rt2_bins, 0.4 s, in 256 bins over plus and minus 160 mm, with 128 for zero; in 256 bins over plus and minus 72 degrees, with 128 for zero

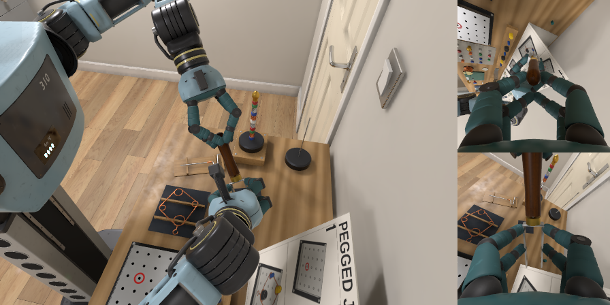R 486 -98 225, 15 78 -61, 92 11 37, 24, tips 18 -21 130, 19 20 130, -19 20 130, -19 -20 130. L 448 -34 314, 36 -62 -70, 93 33 18, 16, tips 19 15 130, 19 -16 130, -19 -6 127, -19 6 127. Base. Camera 457 -400 699, 1 65 -76, 100 0 1

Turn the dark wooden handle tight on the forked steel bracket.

0 128 128 128 128 128 128 233 128 128 128 128 128 128 128 128 128 128 128 128 118 130 121 174 89 57 252 128 131 130 128 123 131 128 124 130 128 132 130 128 128 128
